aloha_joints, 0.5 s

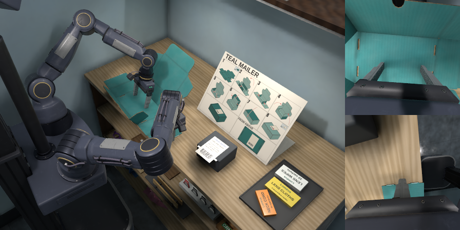R joints 51 53 73 107 -71 81 -43, 439 -241 27, 0 1 -100, -100 0 0, 0. L joints 0 54 30 84 -36 75 44, 459 57 17, -27 0 -96, 1 100 0, 100. Torso joints 451. Base. Camera -42 -977 1043, 39 59 -71, 83 -56 -1
[0.004, 0.951, 0.521, 1.461, -0.637, 1.317, 0.774, 0.91, 0.890, 0.930, 1.275, 1.866, -1.240, 1.411, -0.744, 0.00, 0.451, 0.000, 0.000, 0.000]

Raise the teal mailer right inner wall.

[0.007, 0.970, 0.511, 1.471, -0.647, 1.291, 0.778, 0.91, 0.870, 0.955, 1.233, 1.874, -1.274, 1.383, -0.721, 0.00, 0.450, 0.000, 0.000, 0.000]
